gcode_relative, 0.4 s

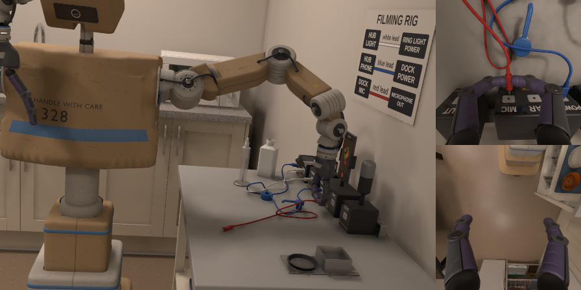R 391 -120 297, 0 0 -100, 0 100 0, 126, tips 0 -74 146, 0 74 147. L 114 696 33, 0 0 -100, -100 0 0, 4, tips 0 11 129, 0 -10 129. Base. Camera 1356 179 533, -95 15 -26, 13 99 11

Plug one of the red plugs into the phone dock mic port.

T2 G91 G1 X0.9 Y5.0 Z-0.9 A0.1 B-0.1 C-1.5 S0.0
